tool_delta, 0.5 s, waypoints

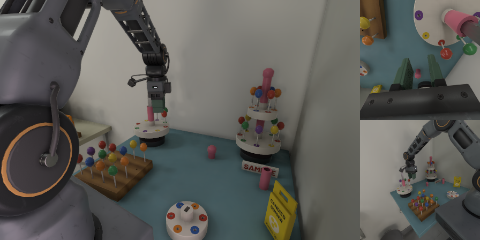R -80 206 663, 3 100 -1, 6 1 100, 31. Base. Camera 385, 0 36 93, 100 1 0

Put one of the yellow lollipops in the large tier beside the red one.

R564388544500503536500 B500500500
